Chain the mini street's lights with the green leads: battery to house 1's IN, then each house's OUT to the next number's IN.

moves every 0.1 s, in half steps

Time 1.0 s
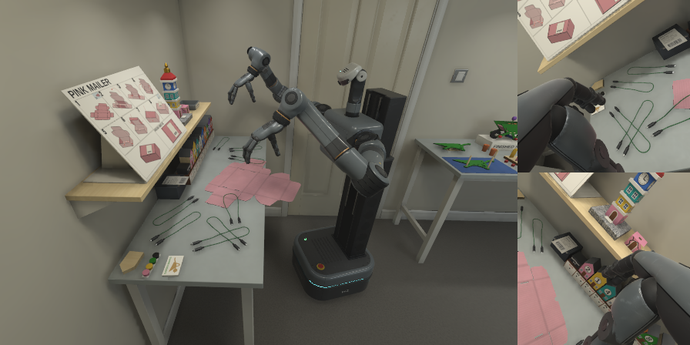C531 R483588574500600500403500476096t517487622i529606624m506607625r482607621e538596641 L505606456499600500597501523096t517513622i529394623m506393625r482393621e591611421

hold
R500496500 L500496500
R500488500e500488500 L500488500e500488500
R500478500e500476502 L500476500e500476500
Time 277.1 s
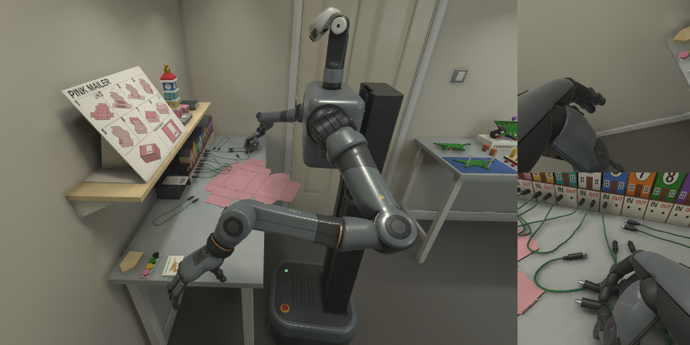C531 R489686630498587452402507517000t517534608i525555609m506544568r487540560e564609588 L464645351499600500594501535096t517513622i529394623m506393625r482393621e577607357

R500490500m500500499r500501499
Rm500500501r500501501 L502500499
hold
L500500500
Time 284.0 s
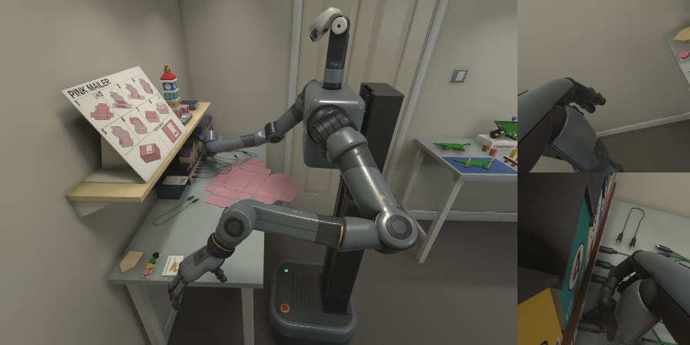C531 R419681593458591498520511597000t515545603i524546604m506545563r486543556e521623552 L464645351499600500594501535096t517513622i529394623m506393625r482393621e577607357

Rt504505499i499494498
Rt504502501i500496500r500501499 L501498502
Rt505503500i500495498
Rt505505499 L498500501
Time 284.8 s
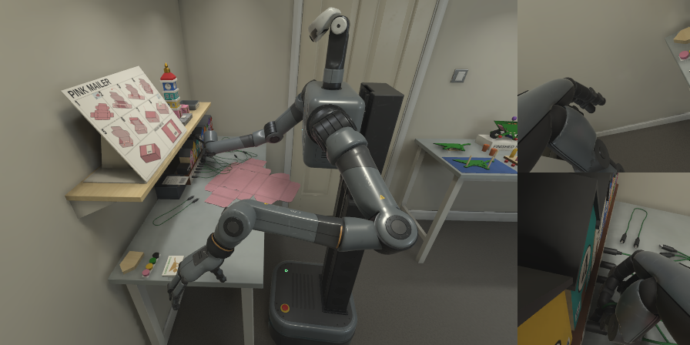C531 R416681593454589499520512597000t513545606i524546607m506545563r486543556e521623552 L464645351499600500594501535096t517513622i529394623m506393625r482393621e577607357

R485502495502502514500
R484502494503502516500t505508496i499492494
R484504494504502514500t506509496i499491493
R480502493504500509500t506511495i499489492 L500500500
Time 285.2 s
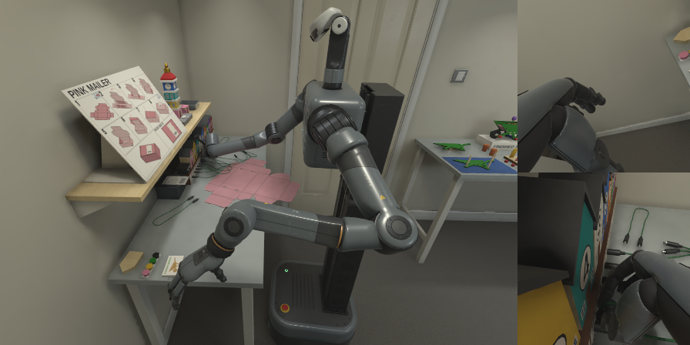C531 R415681593445583502521512597000t513546605i524546607m506545563r486544557e523624551 L464645351499600500594501535096t517513622i529394623m506393625r482393621e577607357

R475502493t507512494i499488491
R475502493t507513492i499487489 L496502500
R475502491t507513492i499487489 L495504498
L495504498
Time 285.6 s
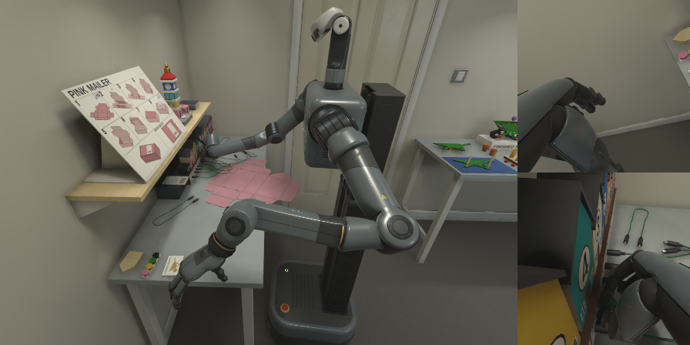C531 R414681593444583502521512597000t514548604i524545606m506545563r486544557e522623551 L464645351499600500594501534096t517513622i529394623m506393625r482393621e577607357

R476500491501498502500
Ri499487490
hold
Rt507515491i499485488r500499500
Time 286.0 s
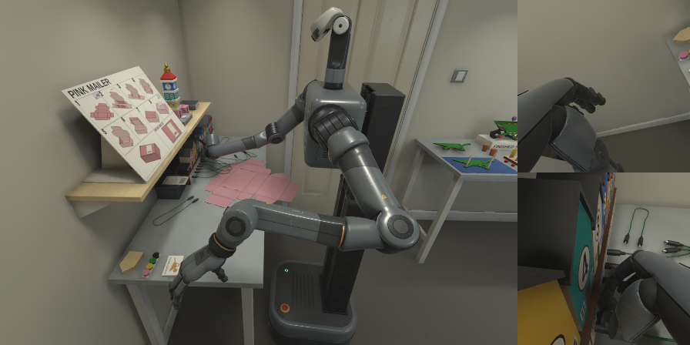C531 R414681593444583502521512597000t514548604i524545606m506545563r486544557e522624551 L465645351499600500594501534096t517513622i529394623m506393625r482393621e577607357

R482500493t509521485i499480481
R487500495t509521484i499479480
R494498496t509518487i499483485
R498496496t509516488i499485487e504498509
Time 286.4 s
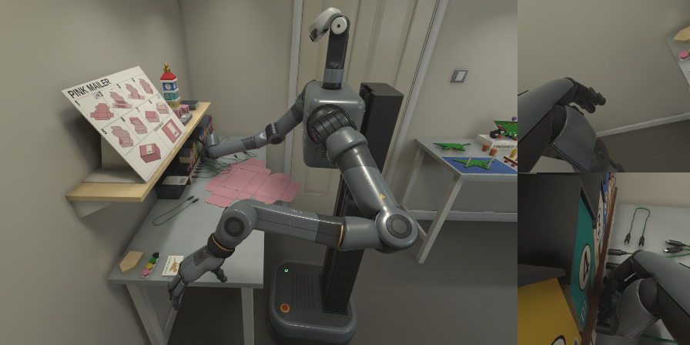C531 R414681593443582502520512597000t514554601i523540602m506545563r486543557e523624551 L464645351499600500594501535096t517513622i529394623m506393625r482393621e578607357

R499496498t507508494i500492493m500499503r500499502 L497500499
R499498498t504491502i501508502m500498507r500499505
R500498500t502479506i502520506m500501508r500497507 L496502502
Rt502477506i502520506m500500510r500498507
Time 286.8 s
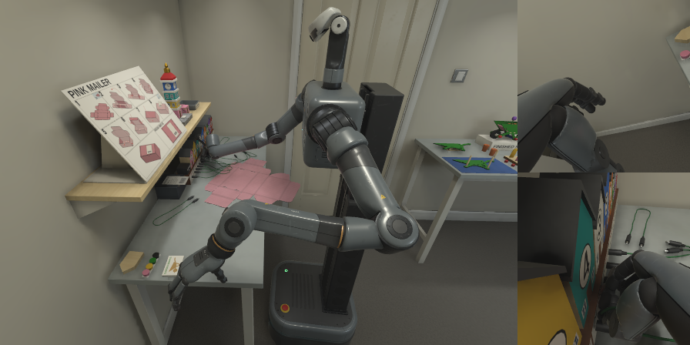C531 R414681592443582502519512597000t514550602i524544603m506544568r487541561e524624553 L464645350499600500594501535096t517513622i529394623m506393625r482393621e578606357

Rt503475507m500501508r500499505 L497500503
R501502502t506477506m500500505
Ri500504502m500500501
R494500496t503491502i500501501m500500499
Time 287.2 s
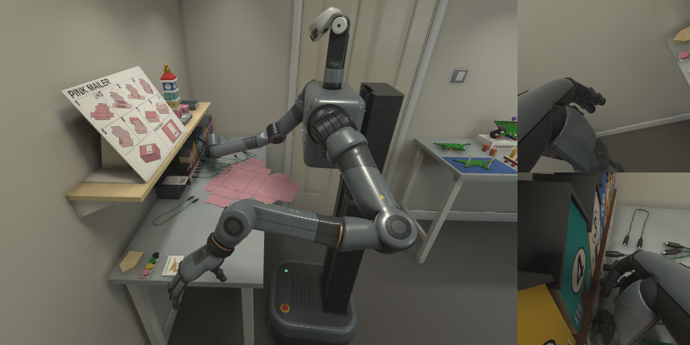C531 R415681594443582502520511597008t518528607i525562609m506544576r487540566e525624553 L464645351499600500594501535096t517513622i529394623m506393625r482393621e577607357

R492496492t502494501 L501502497
R497490493t500494501i500498499
R504482494t500503499i500493496m500499498r500501499 L501500497
R513474495t498501500i500503500m500499500r500500501
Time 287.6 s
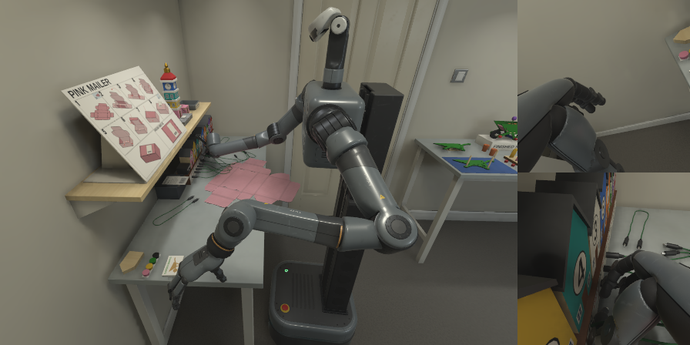C531 R415678593443582502520511597009t519526607i525559608m506544575r487540566e526625554 L464645351499600500594501535096t517513622i529394623m506393625r482393621e577607357

R525468498t499502500r500500501
R530466500t499499501i501507502m500500501 L500500500
R527474502 L498500501
R517484504
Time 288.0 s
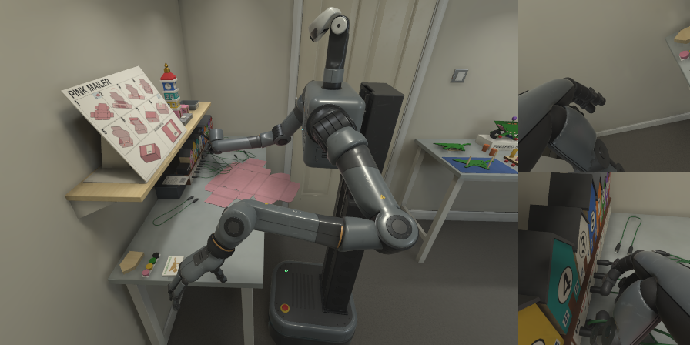C531 R421672592443582502520511597010t517527607i526565609m506543575r487540567e532628556 L464645351499600500594501535096t517513622i529394623m506393625r482393621e577607357

R507494501
hold
hold
hold
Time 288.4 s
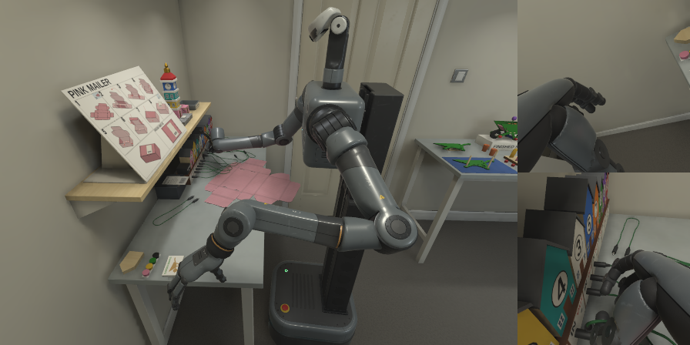C531 R422671593443582502520511597011t517527608i526565609m506544575r487540567e533628556 L464645351499600500594501535096t517513622i529394623m506393625r482393621e577607357

hold
R503496501
R503494501t500503499i500497499m500500499r500500499
R504492500t500502500i500498500m500501500r500501500
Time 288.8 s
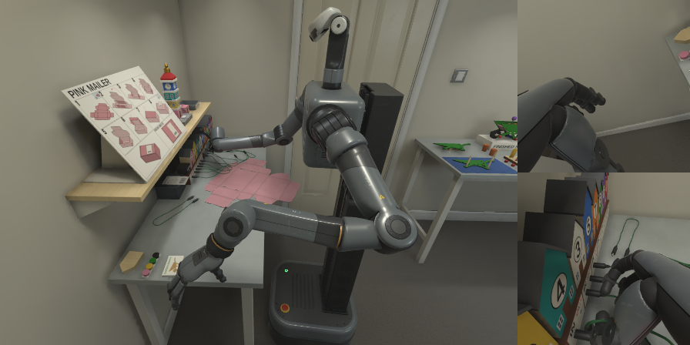C531 R422670593443582502520511597009t517528607i526564609m506544575r487540566e534628556 L464645351499600500594501535096t517513622i529394623m506393625r482393621e577607357

R506490499t500504500i500495500r500501500
R506488499i500496500r500500501 L502500499
R506488499499500498500t500503500i500495500
R514488498500492496500i500495500m500499500
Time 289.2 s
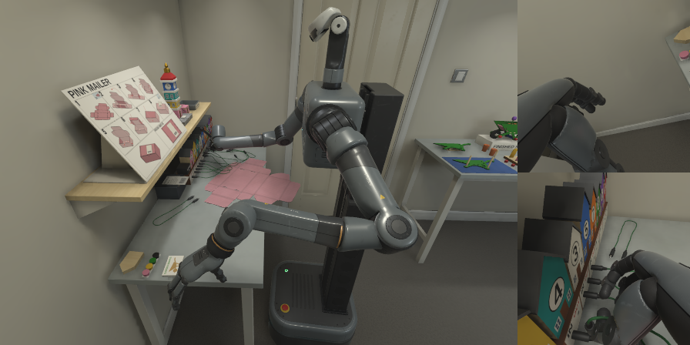C531 R423668593444583502520511597004t517531608i525560609m506544575r487540567e535629557 L464645351499600500594501535096t517513622i529394623m506393625r482393621e577607357

R523486497500484496500t500502500i500495500
R532486497501476493500t500503500i500495500
R538484497502468490500t500504500i500495500e552500535
R541486494502466490500t500504500i500495500e557498537
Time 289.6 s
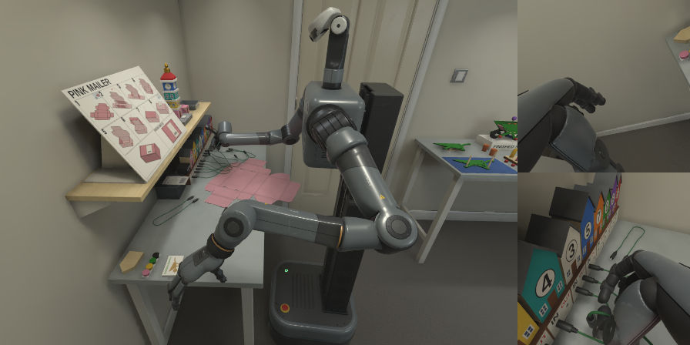C531 R431665591449586493500509600000t517535608i524552609m506543575r487540567e544629562 L464645351499600500594501535096t517513622i529394623m506393625r482393621e577607357

R543488488503466492500t500504500i500495499e560498533
R550492479502468495500t500504500i500495499e566498526
R555494470501470497500t500504500
R558498467500470500500t500505500
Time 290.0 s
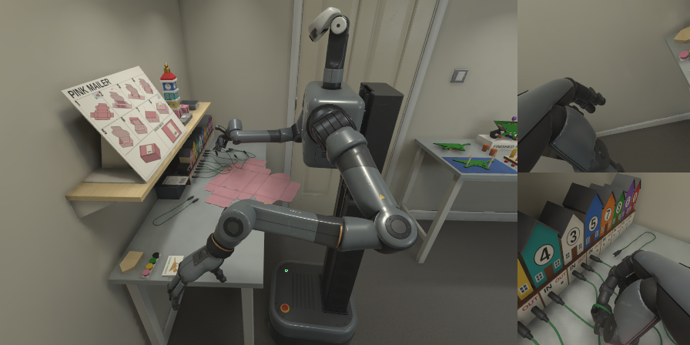C531 R442663585455588483477507597000t517538608i524549609m506543575r487540567e558629567 L464645351499600500594501535096t517513622i529394623m506393625r482393621e577606357

R559500466500470500500t500505499
R559500464500472500500t501506499
R559500464499472498500t501506499
R557500465497472499500t501507499e569476519
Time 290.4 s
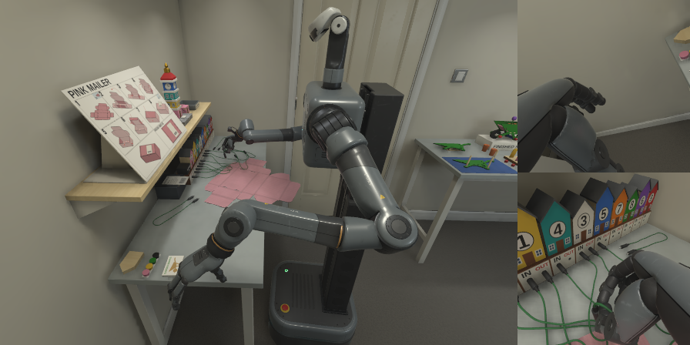C531 R455663577460588474457507590000t517540609i524550610m506543575r487540567e574627570 L464645351499600500594501535096t517513622i529394623m506393625r482393621e577606357

R557500465498472501500t501503498r500500499e569472519
R557502465500472500500t501505496i499494496m500500497r500500497
R552504465500472500500t502506496
R543510462497472499500m500500497r500500497
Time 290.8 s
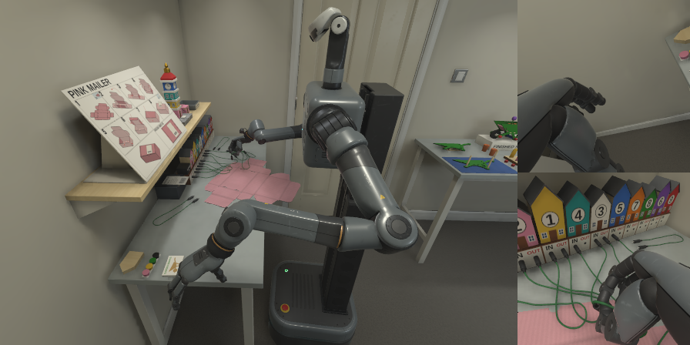C531 R467664569466588466439507579000t516541608i524550609m506544573r487540565e588621573 L464645351499600500594501535096t517513622i529394623m506393625r482393621e577607357

R534516462497474499500m500500497r500500497
R530520463500474500500m500500497r500500497
R530520463500474500500m500500497r500500497
R529520461500474500500m500500497r500500497
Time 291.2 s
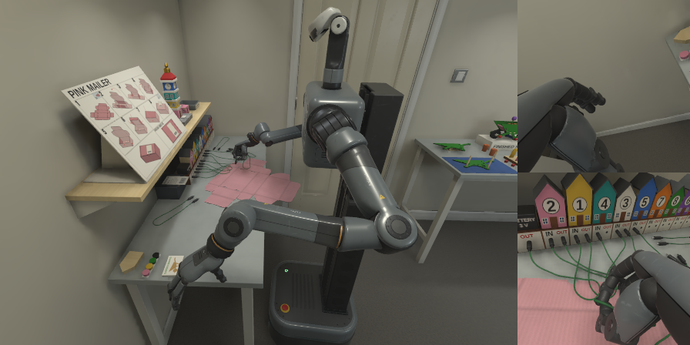C531 R473668560473588460425507566000t516541608i524550609m506544569r487540561e594617574 L464645351499600500594501535096t517513622i529394623m506393625r482393621e577607357

R526518463500476500500m500500497
R522514471500480500500m500500497r500501498
R516510480497486499500m500501498 L498500501
R509506490497492499500r500501499
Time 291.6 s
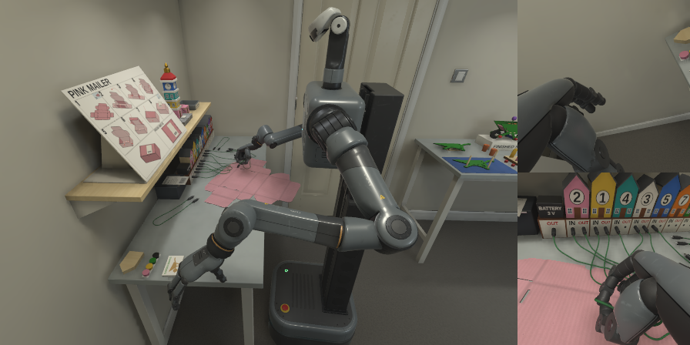C531 R478671554479588457417508556000t516541608i524550609m506544565r487541558e597613576 L464645351499600500594501535096t517513622i529394623m506393625r482393621e577607357

Rr500501499
hold
hold
hold
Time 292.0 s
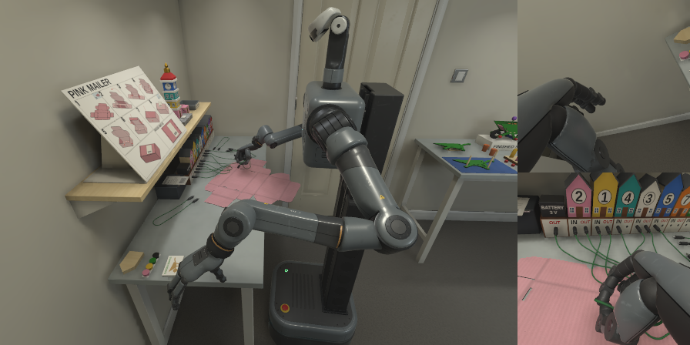C531 R478671554479587456417508555000t516541608i524550609m506545565r487542558e597613576 L464645351499600500594501535096t517513622i529394623m506393625r482393621e577607357

hold
hold
R497504493
R490508482e490512496
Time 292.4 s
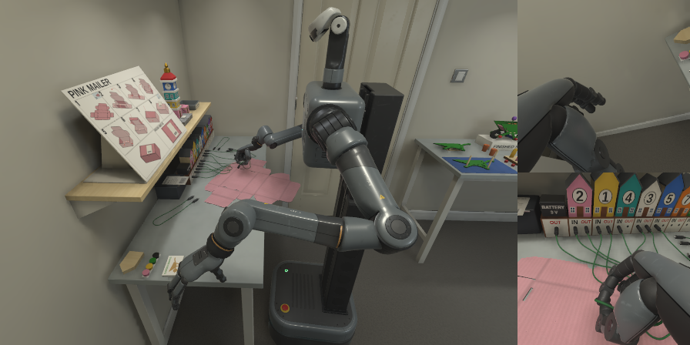C531 R478671554479587456417508555000t516541608i524550609m506545565r487542558e597613576 L464645351499600500594501535096t517513622i529394623m506393625r482393621e577607357

R483512470 L502500499
R479516461503500501500
R478518459
R482518462
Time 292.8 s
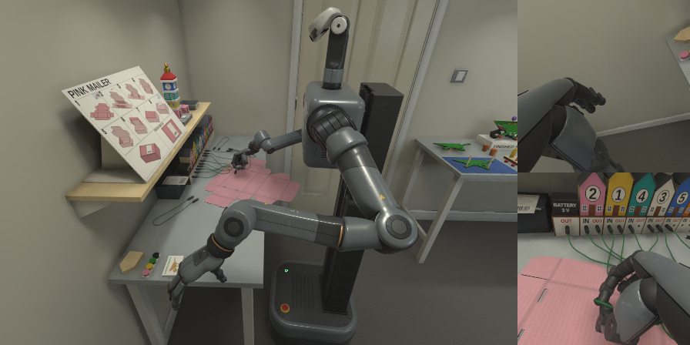C531 R473675546479588457417507555000t516541608i524550609m506545565r487542558e592620572 L464645351499600500594501535096t517513622i529394623m506393625r482393621e577607357

R491518478
R500516496
R509516511 L499500503
R515514520
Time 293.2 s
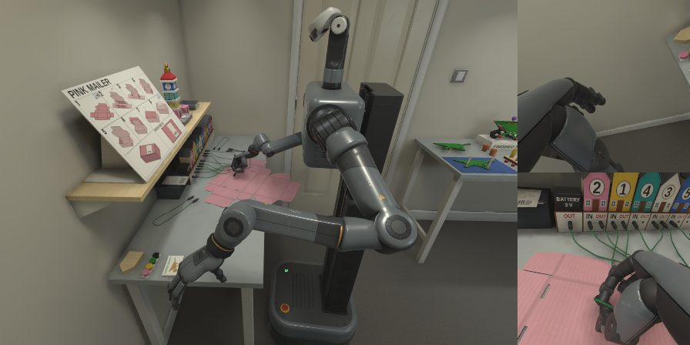C531 R473678545479588457417507555000t516541608i524550609m506545565r487542558e592622570 L464645351499600500594501535096t517513622i529394623m506393625r482393621e577607357

R518514523
R516514522
R516512522
R516510523
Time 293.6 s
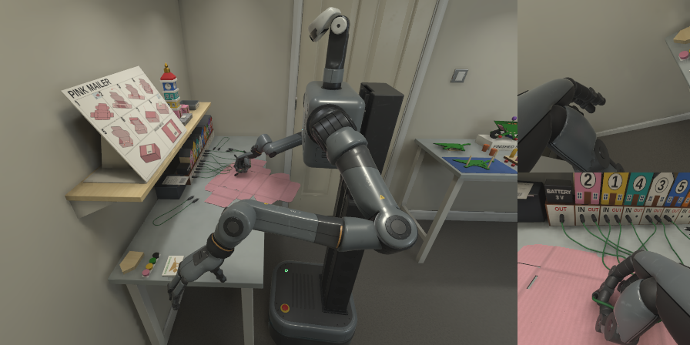C531 R477681550478588457417507555000t516541608i524550609m506545565r487542558e595620571 L464645351499600500594501535096t517513622i529394623m506393625r482393621e577607357

R516508523
R518510523 L502498499
R516508522
R516510523
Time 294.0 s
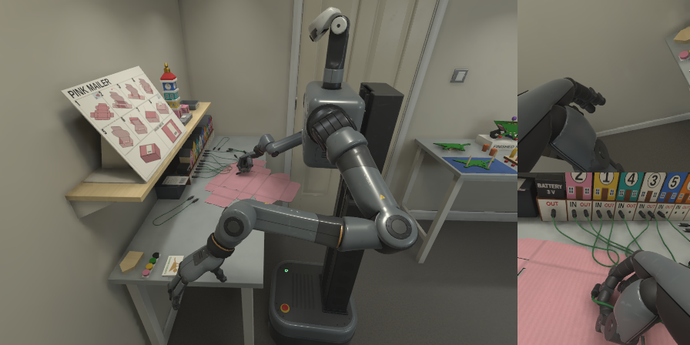C531 R481683555478588457417506555000t516541608i524550609m506545565r487542558e598617572 L464645351499600500594501535096t517513622i529394623m506393625r482393621e577607357

R516510523
R516508522
R514506518
R509504511
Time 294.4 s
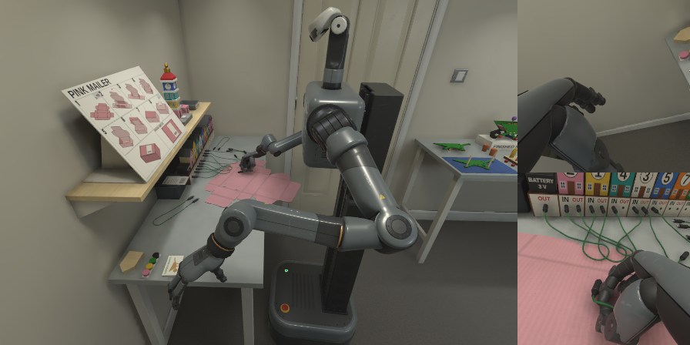C531 R484685559478588457417506555000t516541608i524550609m506545565r487542558e600614573 L464645351499600500594501535096t517513622i529394623m506393625r482393621e577607357

R504502505
hold
hold
hold
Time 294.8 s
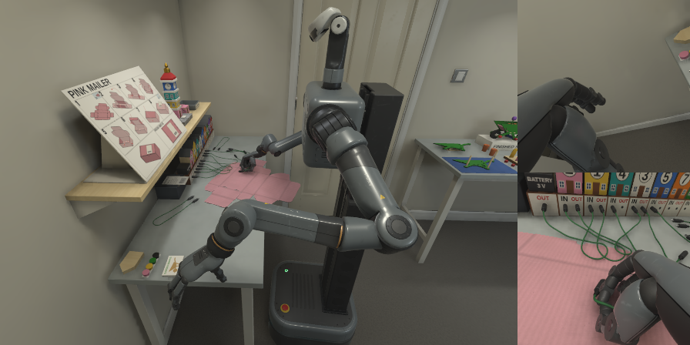C531 R484685559478588457417507555000t516541608i524550609m506545565r487542558e600614573 L464645351499600500594501535096t517513622i529394623m506393625r482393621e577607357

L500500500
Rt501500499i500500498m500500502r500499502
Rt501489500i501512500m500500505r500499505
Rt501481501i502521500m500500506r500498508
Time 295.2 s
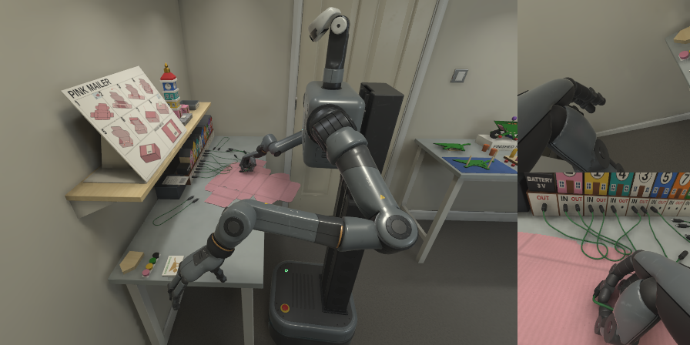C531 R484685559478588457417507555000t517535608i525556609m506544569r487541561e600614573 L464645351499600500594501535096t517513622i529394623m506393625r482393621e577607357

Rt501482499i502519500m500500506
R501500502t500489499m500500505r500500504 L498500501
Rr500500502
L500500500
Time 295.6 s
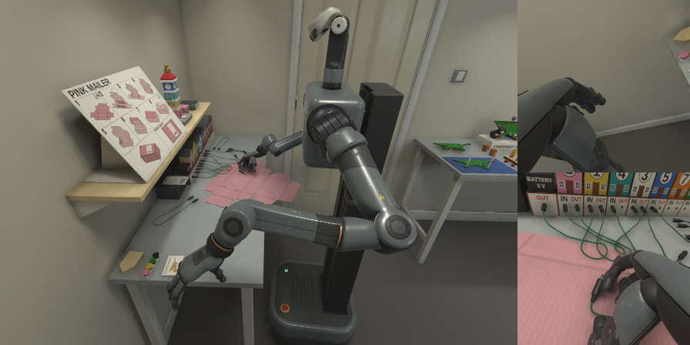C531 R484685559478588457417507555021t517521608i526572609m506544575r487540567e600614573 L464645351499600500594501535096t517513622i529394623m506393625r482393621e577607357

hold
hold
R506498498
R511496495t500501500
R515488494
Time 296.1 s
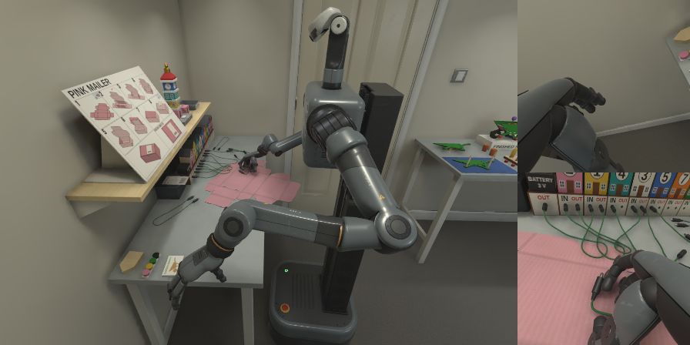C531 R486684559478588457417507555021t517521608i526572609m506544575r487540567e602613573 L464645351499600500594501535096t517513622i529394623m506393625r482393621e577607357

R516478496t500503500i500498500e515478509
R513466501t500504499i499496499m500499499r500500499e513470516
R509456505t500501500i500498500m500499500r500501500
R506460504t500502499i500497499 L500500500
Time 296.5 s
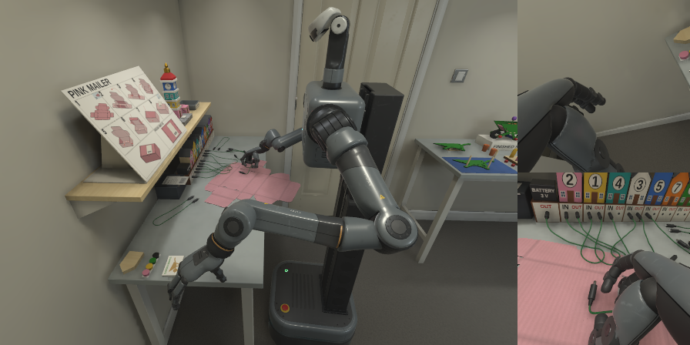C531 R488676559478588457417506555016t517524607i526569608m506543574r487541567e605608575 L464645351499600500594501535096t517513622i529394623m506393625r482393621e577607357

R503470501t501509498i499491497m500500498r500500498
R502484499t500499500i500499500m500501500r500499500
Rt500505499i499495499m500500499r500500499
Rt499496501i500505502m500500502r500500501
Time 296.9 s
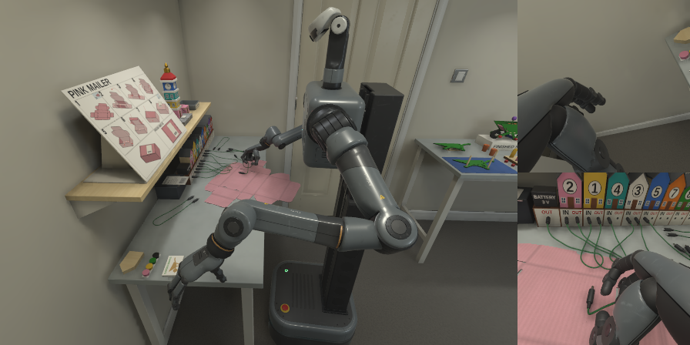C531 R489673559479588457417507555009t518528606i526564607m506544574r487540566e606605577 L464645351499600500594501535096t517513622i529394623m506393625r482393621e577607357

Rm500500501
Rt500496501
R500500504500504500500
R498500510500510500500
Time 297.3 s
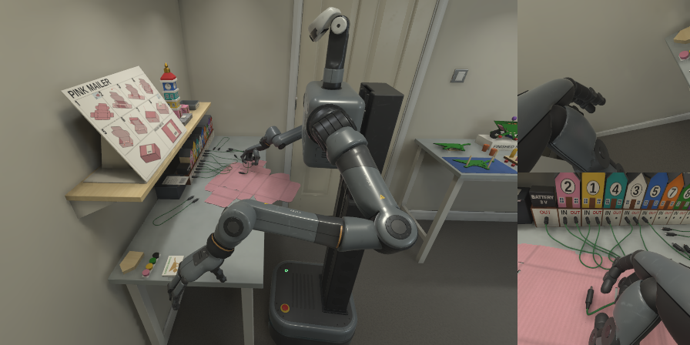C531 R488673560478588458418507557015t517525607i526568609m506544575r487540566e606606576 L464645351499600500594501535096t517513622i529394623m506393625r482393621e577607357

R495502515500520500500t500501500i500499500
R493502518500528500500t500500501i500500501
R492502523500534500500t500503499i500497499m500500499
R491500525500536500500t500501500i500499500m500500501
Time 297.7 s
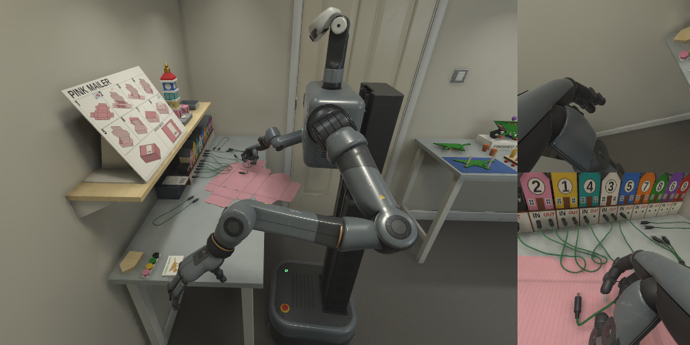C531 R487674564469588463432507573013t517526607i526567608m506544574r487540566e607613568 L464645351499600500594501535096t517513622i529394623m506393625r482393621e577607357

R491500525500536500500t500503499i500497499m500500499
R490502524500536500500t500501501i500500501m500500501
R490502524502536499500t500502499i500497499m500500499
R490502524502536499500t500499500i500500501m500500501e479538461
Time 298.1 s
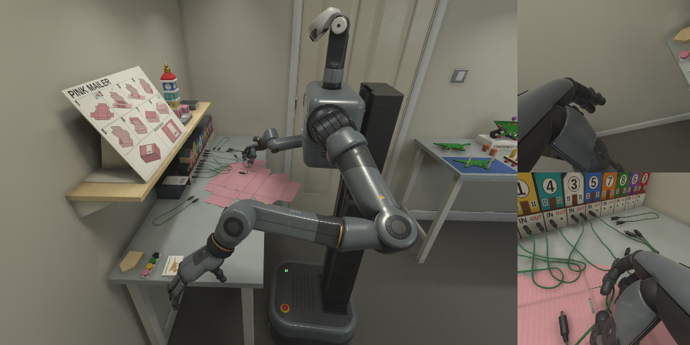C531 R484674570461588473454507589010t517528607i526565608m506544574r487540566e605623558 L464645351499600500594501535096t517513622i529394623m506393625r482393621e577607357

R490502524500536500500t500499500e476534464
R489500524500536500500e473534466
R489500524502536499500i500501500e468532466
R489502524502536499500e466530467
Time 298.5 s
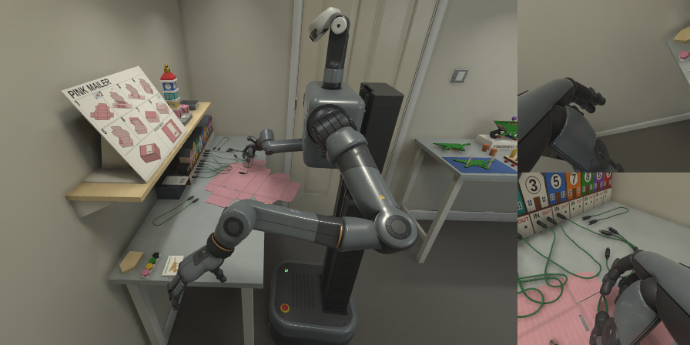C531 R482674576455588484479507598012t517527607i526566609m506544575r487540566e600630551 L464645351499600500594501535096t517513622i529394623m506393625r482393621e577607357

R489500524501536502500e463528470
R489500524501536502500e460528473
R489502524502536499500e455526476
R489502524502536499500e452522479
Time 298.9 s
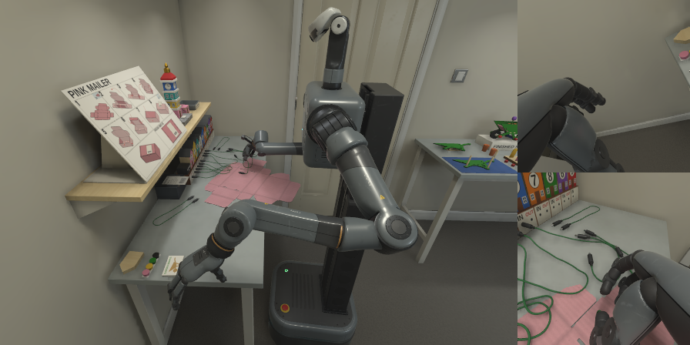C531 R479674582452588497506507600012t517527607i526566609m506544575r487540566e591636545 L464645351499600500594501535096t517513622i529394623m506393625r482393621e577607357

R489500524500536500500
R489500524500536500500
R489500524500538500500
R488502523502536499500
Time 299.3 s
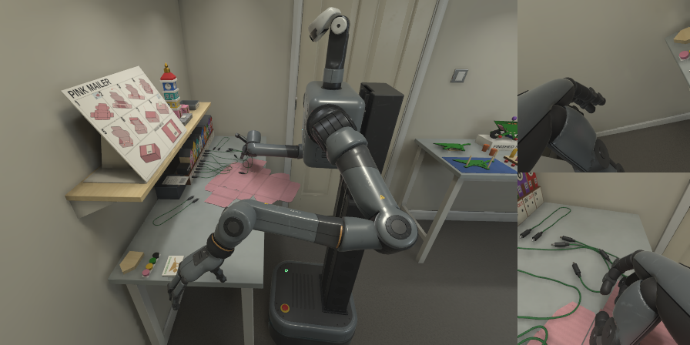C531 R477675588453588510533508594012t517527607i526566609m506544575r487540566e580640541 L464645351499600500594501535096t517513622i529394623m506393625r482393621e577607357

R486502523502536499500e444510496
R487500525500536500500e446504510
R488498527500536500500e447498518
R489500526500536500500e445498513
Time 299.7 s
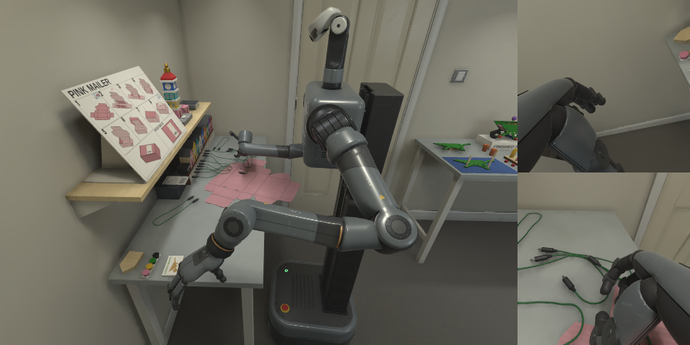C531 R475675594457588522557507582012t517527607i526566609m506544575r487540566e569641542 L464645351499600500594501535096t517513622i529394623m506393625r482393621e577607357

R489500526500536500500
R487500525500536500500
R485502521502534499500
R487504521502532499500
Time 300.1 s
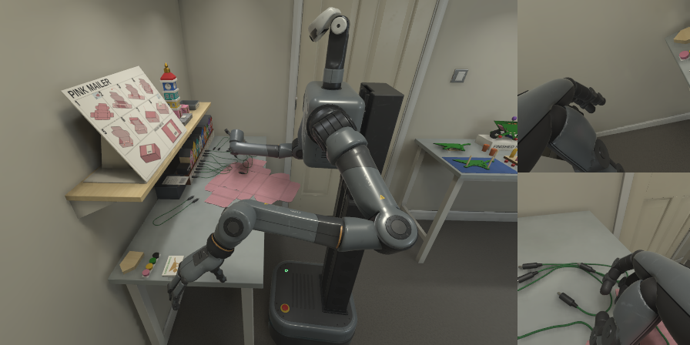C531 R472675600465588533576507564012t517527607i526566609m506544575r487540566e556640542 L464645351499600500594501535096t517513622i529394623m506393625r482393621e577607357

R491510519500526500500
R493514514500520500500
R499516507500510500500
R502512504500504500500
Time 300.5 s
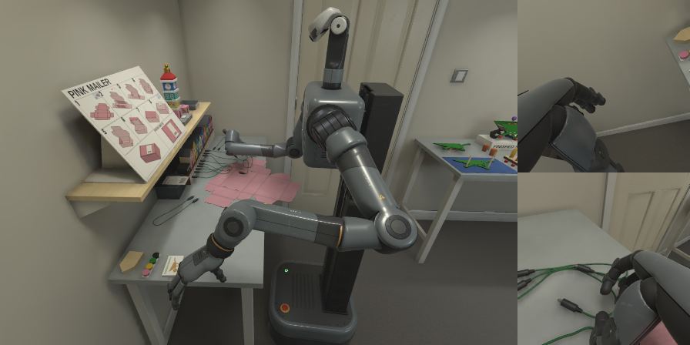C531 R471678603469588537584507554012t517527607i526566609m506544575r487540566e549639541 L464645351499600500594501535096t517513622i529394623m506393625r482393621e577607357

R501508502
hold
R500500500
hold
R500500500
R497504503
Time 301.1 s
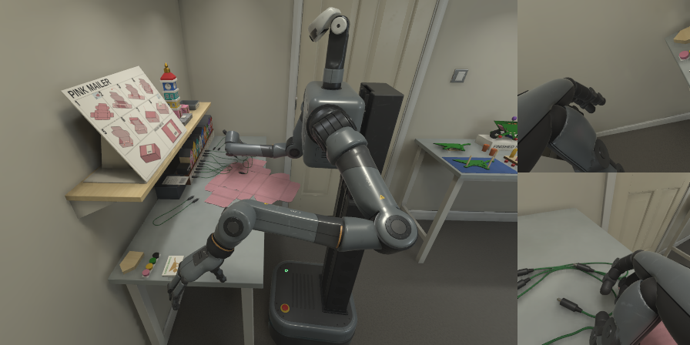C531 R471679603469588537584507554012t517527607i526566609m506544575r487540566e548639541 L464645351499600500594501535096t517513622i529394623m506393625r482393621e577607357

R491508510500502500500
R486514519500504500500
R481520526500504500500 L500500500
R479524528500504500500
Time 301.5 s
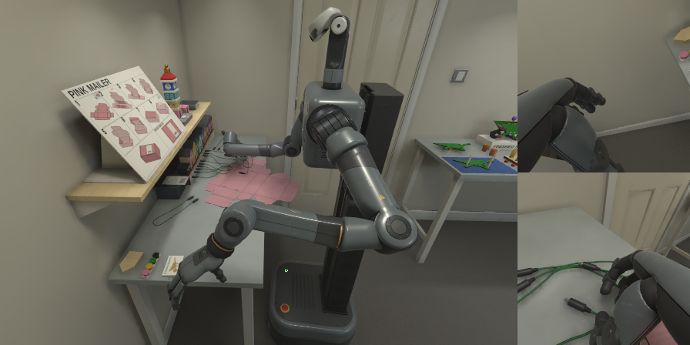C531 R468682606470588537585507552012t517527607i526566609m506544575r487540566e544637543 L464645351499600500594501535096t517513622i529394623m506393625r482393621e577607357

R481522528500506500500
R487520521
R494520511
R498518505
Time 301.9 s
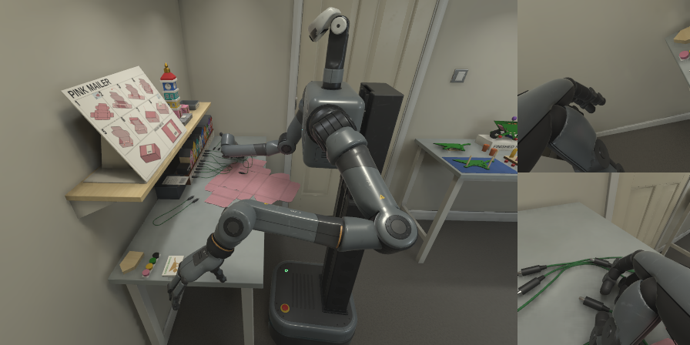C531 R465687611471588538586507550012t517527607i526566609m506544575r487540566e539635545 L464645351499600500594501535096t517513622i529394623m506393625r482393621e577607357

R501516502
R500512500
R499508498
R500506500500502500500
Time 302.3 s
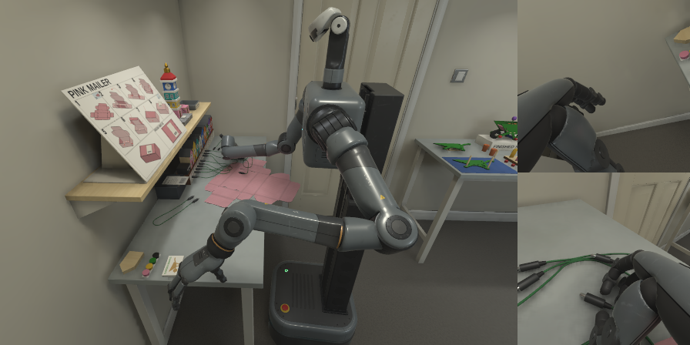C531 R465689611471588538586507550011t518527607i526566609m506544575r487540566e538635545 L464645351499600500594501535096t517513622i529394623m506393625r482393621e577607357

hold
Rt499499501
hold
Rt499499502
R500502500
R500500500
